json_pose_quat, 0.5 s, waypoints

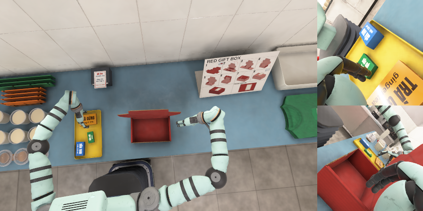R 445 -448 953, 1 26 -97, 1 97 26, 53, tips 13 6 104, 18 72 106, 3 72 106. L 558 143 851, 0 -14 -99, 100 1 0, 81, tips 13 8 104, 18 -86 105, 3 -87 105. Base. Camera 343 -296 1990, 21 -2 -98, -12 -99 0
{"right": {"position": [0.445, -0.448, 0.953], "rotation": [0.002, 0.003, 0.991, 0.131], "gripper": 0.053, "thumb": [0.013, 0.006, 0.104], "index": [0.018, 0.072, 0.106], "middle": [0.003, 0.072, 0.106]}, "left": {"position": [0.558, 0.143, 0.851], "rotation": [0.051, 0.701, 0.710, -0.049], "gripper": 0.081, "thumb": [0.013, 0.008, 0.104], "index": [0.018, -0.086, 0.105], "middle": [0.003, -0.087, 0.105]}, "base": [0.000, 0.000, 0.000]}

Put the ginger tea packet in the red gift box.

{"right": {"gripper": 0.052, "thumb": [0.013, 0.007, 0.104]}, "left": {"position": [0.561, 0.145, 0.819], "rotation": [0.050, 0.703, 0.707, -0.048], "thumb": [0.012, 0.008, 0.104], "middle": [0.003, -0.086, 0.105]}}
